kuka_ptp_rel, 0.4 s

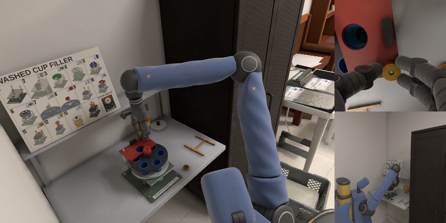R joints 151 19 -119 97 -82 55 162, 655 -58 173, 0 0 -100, 100 -9 0, 20, tips 0 -23 176, 15 17 177, -15 21 178. Torso joints 227. Base. Camera -143 290 838, 71 -45 -54, -58 -81 -10

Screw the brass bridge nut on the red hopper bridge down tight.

PTP_REL {A1 2.95, A2 -1.54, A3 -4.37, A4 -0.04, A5 4.12, A6 2.85, A7 -34.72}
GRIP(29.8)
SET_thumb({thumb_x 0.0, thumb_y -4.1, thumb_z 0.2})
SET_index({index_x 0.0, index_y 8.1, index_z 0.3})
SET_middle({middle_x 0.0, middle_y 4.5, middle_z -0.3})
